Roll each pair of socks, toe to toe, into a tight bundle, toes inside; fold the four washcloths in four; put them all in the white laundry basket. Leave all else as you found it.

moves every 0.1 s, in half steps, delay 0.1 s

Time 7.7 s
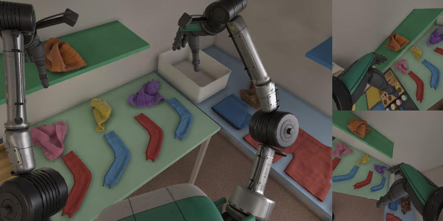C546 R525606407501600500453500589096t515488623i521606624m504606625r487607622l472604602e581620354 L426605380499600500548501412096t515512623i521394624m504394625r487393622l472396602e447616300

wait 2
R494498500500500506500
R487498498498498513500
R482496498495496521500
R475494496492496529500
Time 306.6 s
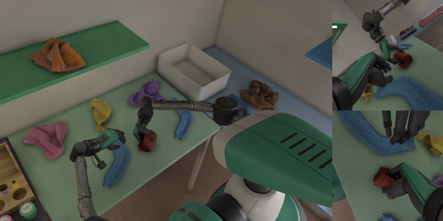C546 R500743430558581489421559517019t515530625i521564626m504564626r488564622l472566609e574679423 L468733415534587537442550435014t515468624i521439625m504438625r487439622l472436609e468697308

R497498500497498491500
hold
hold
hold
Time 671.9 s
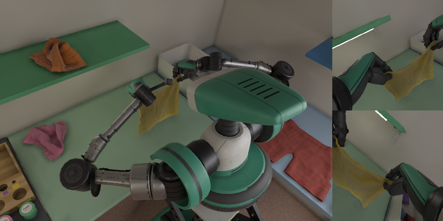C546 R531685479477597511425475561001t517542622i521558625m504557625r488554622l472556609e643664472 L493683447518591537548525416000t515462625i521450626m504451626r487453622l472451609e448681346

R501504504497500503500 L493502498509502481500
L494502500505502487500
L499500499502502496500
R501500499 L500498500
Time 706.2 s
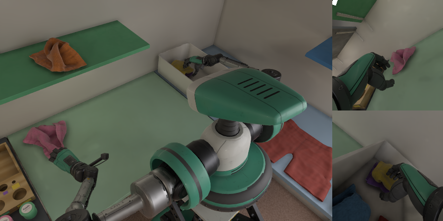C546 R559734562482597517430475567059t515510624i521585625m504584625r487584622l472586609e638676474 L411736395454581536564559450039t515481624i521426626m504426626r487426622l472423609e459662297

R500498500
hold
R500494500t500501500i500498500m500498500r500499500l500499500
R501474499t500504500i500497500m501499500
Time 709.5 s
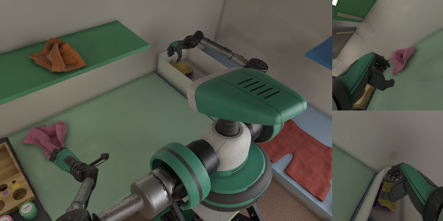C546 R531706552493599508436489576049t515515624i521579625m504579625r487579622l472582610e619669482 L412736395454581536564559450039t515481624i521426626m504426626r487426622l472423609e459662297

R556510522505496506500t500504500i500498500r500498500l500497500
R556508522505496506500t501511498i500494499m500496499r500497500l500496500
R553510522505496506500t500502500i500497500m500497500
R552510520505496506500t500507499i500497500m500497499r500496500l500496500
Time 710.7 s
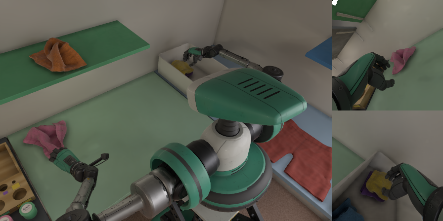C546 R555721563480596521434471569030t515526623i521571625m504573625r487572622l472574610e638673475 L412736395454581536564559450039t515481624i521426626m504426626r487426622l472423609e459662297

R510554502508500509500m500499499
R510552502508500506500
R507532502506500503500m500499500
hold
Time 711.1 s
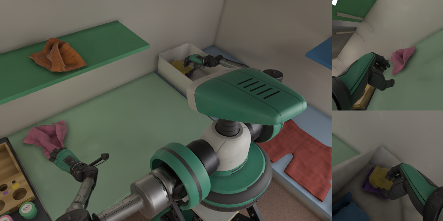C546 R557732563475593526435463567032t515523624i521571625m504571625r487571622l472574610e639677473 L412736395454581536564559450039t515481624i521426626m504426626r487426622l472423609e459662297

hold
hold
R499508501
R497518503500500503500
R496522504
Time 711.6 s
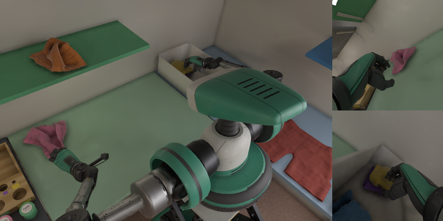C546 R557734564474593527435462566032t515523624i521571625m504570625r487571622l472574610e639677474 L411736395454581536564559450039t515481624i521426626m504426626r487426622l472423609e459662297

R497520506501500501500
R496518504
R497518506t500501500i500499500m500499500r500499500l500498500
R494514508t500504500r500494500l500494500
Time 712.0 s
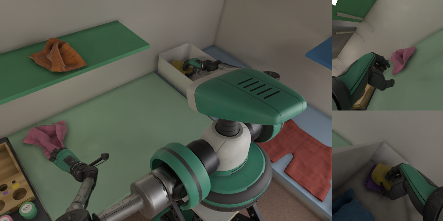C546 R556739564473592528436461566032t515523624i521571625m504570625r487571622l472574610e637680474 L411736395454581536564559450039t515481624i521426626m504426626r487426622l472423609e459662297

R493512510t500502500i500499500m500498500r500498500l500499500
R491510508t500503500i500499500r500496500l500496500
R494508508t500508498i500496499m500497499r500496500l500496500
R493506507t500502500i500497500m500498500r500499500l500498500
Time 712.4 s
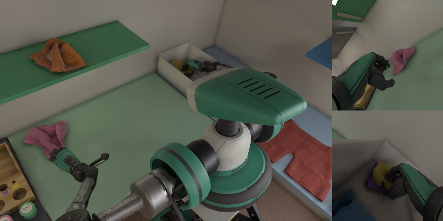C546 R555741566473592528436461566027t515526624i521569625m504568625r487567622l472570610e634682475 L411736395454581536564559450039t515481624i521426626m504426626r487426622l472423609e459662297

R497504506t500505499i500498500m500498500r500498500l501497500
Rt500497501i500501501m500500501r500502500l501502500
R499502501t500502500i500500501r500498500l500498500
Rt500500501m500498501r500499500l500500499
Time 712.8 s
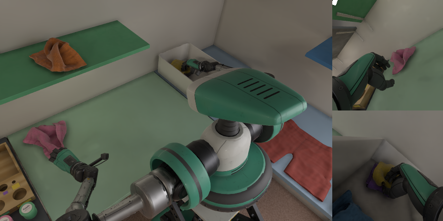C546 R554742567473592528436461566022t515529624i521566625m504566625r487565622l473567610e633683476 L411736395454581536564559450039t515481624i521426626m504426626r487426622l472423609e459662297

Rt500502500i500499500m500499500r500496500l500496500
R499502501t500508498i500496499m500497499r500496500l500496500
Rt500501500i500498500m500499500r500498500l500498500
R499502501t500507498i500496499m500497499r500497500l500497500
R499502501t501513496i500493498m500496499
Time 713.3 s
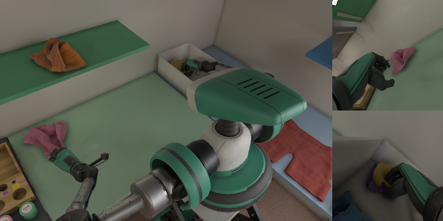C546 R554742567473592528436461566016t515533624i521564625m504564625r487561622l472563609e632683476 L411736395454581536564559450039t515481624i521426626m504426626r487426622l472423609e459662297

Rt502520493i500489497m500494498
Rt502515494
Rr500498500l500499500
R500502500t502512495m500495498
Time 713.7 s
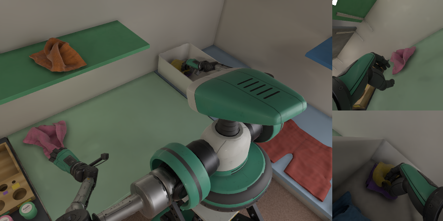C546 R553742568473592528436461566005t515541621i521562625m504562625r487559622l472561609e632683476 L411736395454581536564559450039t515481624i521426626m504426626r487426622l472423609e459662297

Ri499490497l500499500
Rl500499500
R499502501m501495499r500498499
hold
Rl500499500
Rt502513495i499490497m500495498
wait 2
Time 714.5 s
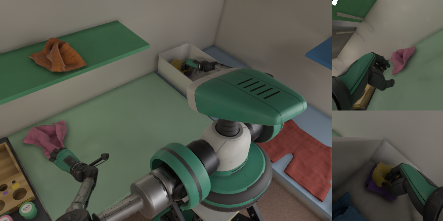C546 R553742568473592528436461566005t515541622i520561625m504561625r487558622l472559609e631683476 L411736395454581536564559450039t515481624i521426626m504426626r487426622l472423609e459662297

hold
Rm500494498
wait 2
R500490503i500489497
R498476504
R497468506499500499500t502514495r500498500l500499500
R497468506
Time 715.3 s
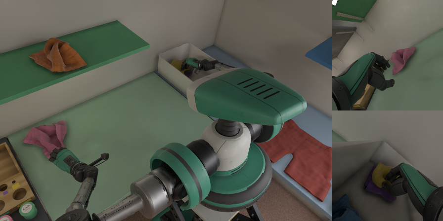C546 R553740568473592528436461566005t515541622i521561625m504560625r487557621l472559609e632682476 L411736395454581536564559450039t515481624i521426626m504426626r487426622l472423609e459662297

R497468506e498482504
R497468506499500499500t502515494i499489496m501494498l500499500
R496468507
R494474508499500499500
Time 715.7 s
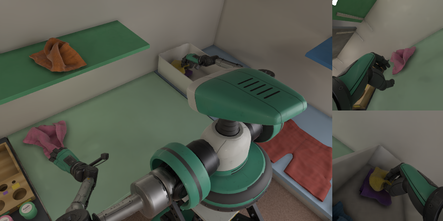C546 R552733570474593527435462566004t515541622i521561625m504560625r487556622l472558609e631679477 L411736395454581536564559450039t515481624i521426626m504426626r487426622l472423609e459662297

R492474512499500499500i500488496r501499500
R491472511499500499500
R491472511499500499500
R491474511499500499500r500499500
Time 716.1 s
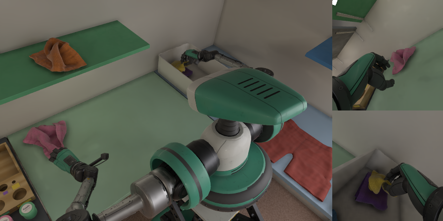C546 R551727572475593526435464567004t515541622i521561625m505560625r488555622l472557609e629678478 L411736395454581536564559450039t515481624i521426626m504426626r487426622l472423609e459662297

R491474511499500499500
R494474511499500499500
R494484505
Rm500494497
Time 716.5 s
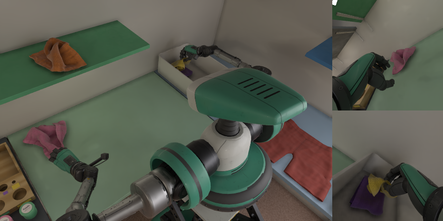C546 R549722574476594525434466567004t515541622i521561625m505560625r488555622l472557609e626677479 L411736395454581536564559450039t515481624i521426626m504426626r487426622l472423609e459662297

hold
hold
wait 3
R498490504499500499500
R494480508
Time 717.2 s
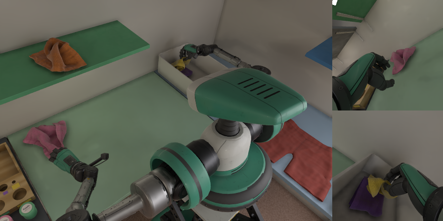C546 R548721574476594524434466567004t515541622i521561625m504560625r488555622l472557609e625676479 L411736395454581536564559450039t515481624i521426626m504426626r487426622l472423609e459662297

R491476511499500499500
R493478510
R491476511499500499500
R493476510
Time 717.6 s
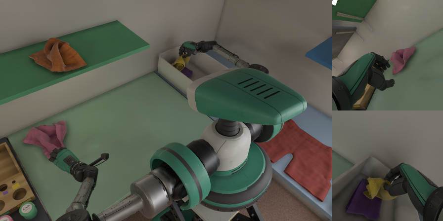C546 R547717576477594523434467568004t515541622i521561625m504560625r488555622l472557609e622675480 L411736395454581536564559450039t515481624i521426626m504426626r487426622l472423609e459662297

R491476508499500499500
R493474510499500496500
R493472510
R494470508499500499500
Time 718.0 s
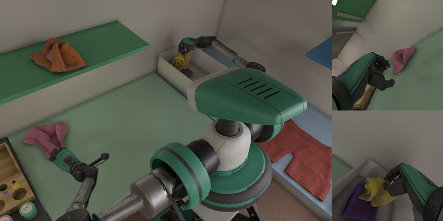C546 R545712578479595522433469568004t515541622i521561625m504560625r488555622l472557609e618674482 L412736395454581536564559450039t515481624i521426626m504426626r487426622l472423609e459662297

R494470505499500499500
R494468505497500497500
R496468507
R494468505499500499500
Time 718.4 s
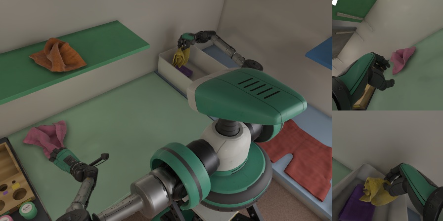C546 R544706580480596521433471569004t515541622i521561625m504559625r488555622l472557609e613671482 L412736395454581536564559450039t515481624i521426626m504426626r487426622l472423609e459662297

R497480503499500499500
hold
hold
hold
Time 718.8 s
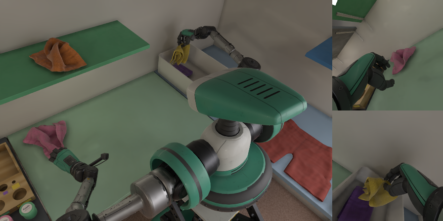C546 R543702581481596520433473569004t515541622i521561625m504559625r488555622l472557609e611669483 L411736395454581536564559450039t515481624i521426626m504426626r487426622l472423609e459662297

hold
hold
hold
hold
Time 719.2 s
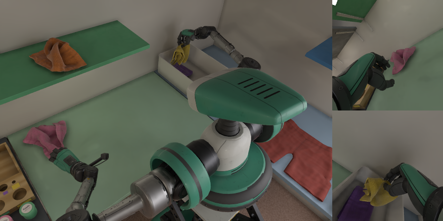C546 R543702581481596520433473569004t515541622i521561625m504559625r488555622l472557609e611669483 L411736395454581536564559450039t515481624i521426626m504426626r487426622l472423609e459662297

hold
hold
hold
hold
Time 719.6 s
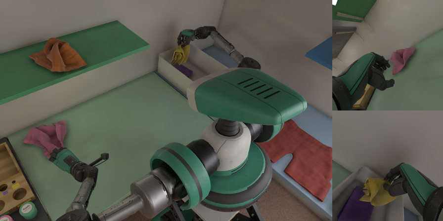C546 R543702581481596520433473569004t515541622i521561625m504559625r488555622l472557609e611669483 L411736395454581536564559450039t515481624i521426626m504426626r487426622l472423609e459662297

hold
hold
R501494499
R502472490499500499500
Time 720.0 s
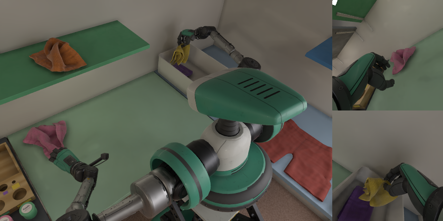C546 R543702581481596520433473569004t515541622i521561625m504559625r488555622l472557609e611669483 L411736395454581536564559450039t515481624i521426626m504426626r487426622l472423609e459662297

R503446483496500496500
R505432479496500496500e510466499
R504432477496500496500m500494498e509466497
R501438475494500497500e509470497
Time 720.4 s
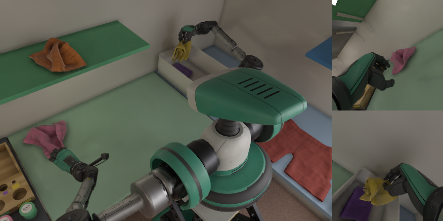C546 R544693578483597518432475569004t515541622i521560625m504559625r488555622l472557609e613665483 L411736395454581536564559450039t515481624i521426626m504426626r487426622l472423609e459663297

R500446470494500497500
R498456463496500496500l500499500
R494464456496500496500t502516494
R492472450496500496500
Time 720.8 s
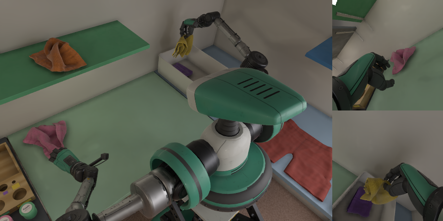C546 R544681571486598515432479570004t515540622i521560625m504559625r488555622l472557609e616660482 L411736395454581536564559450039t515481624i521426626m504426626r487426622l472423609e459662297

R489476447496500496500
R489482447494502497500i499488496m500494497r500499500
R488482446494502497500m500493497
R488484443496500496500
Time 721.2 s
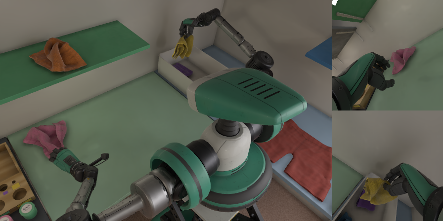C546 R542676560488599512432483571004t515541623i521560625m504559625r488554622l472556609e621658481 L411736395454581536564559450039t515481624i521426626m504426626r487426622l472423609e459662297

R486486442497500497500t502517493
R486492442497500497500
R484498439494500497500
R482502437494500497500
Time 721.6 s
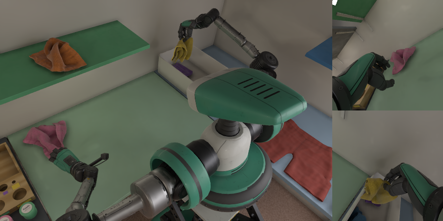C546 R540673548491599510432486572004t515540623i521560625m504559625r488554622l472556609e626658479 L411736395454581536564559450039t515481624i521426626m504426626r487426622l472423609e459662297

R482506434496500496500e516494493
R482508434496502496500
R482506434494502497500
R482506434494500497500
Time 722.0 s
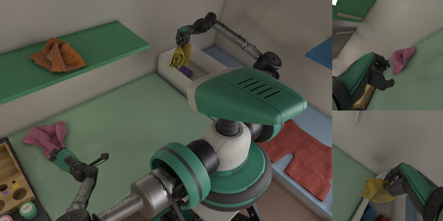C546 R536675534493599508433490573004t515540623i521560625m504559625r488554622l472556609e629657478 L411736395454581536564559450039t515481624i521426626m504426626r487426622l472423609e459663297

R481508436496500496500
R482512437496500496500
R482516440496500496500
R481526444497502497500
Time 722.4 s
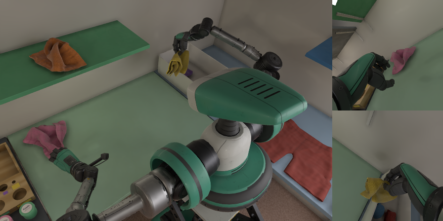C546 R532677520496600505433493574004t515540623i521560625m504559625r488554622l472556609e629657478 L411736395454581536564559450039t515481624i521426626m504426626r487426622l472423609e459663297

R479536448496502498500
R478544453494502497500
R478546455e490500504
R478548455497502497500
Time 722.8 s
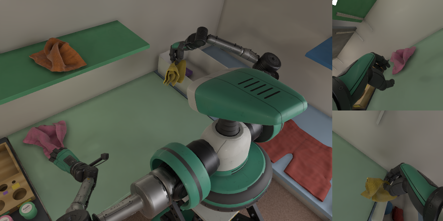C546 R528684508498600502434497575004t515540623i521560625m504559625r488554622l472556609e628659479 L412736395454581536564559450039t515481624i521426626m504426626r487426622l472423609e459663297

R478548455497502497500
R477550458497502497500
R479550462497502497500
R480552470
